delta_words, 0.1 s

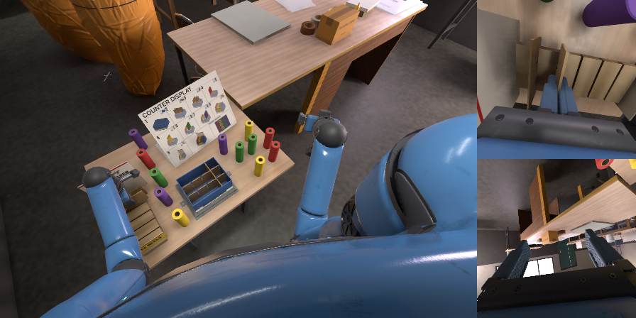R 281 565 505, 17 60 78, -98 0 21, 94. L -439 801 274, 0 100 1, 60 1 -80, 7. Base. Camera 1755, 0 86 51, 100 0 0

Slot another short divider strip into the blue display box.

R right 0 L right 11 up 43 away 11 cw 4 close 7 B500500500
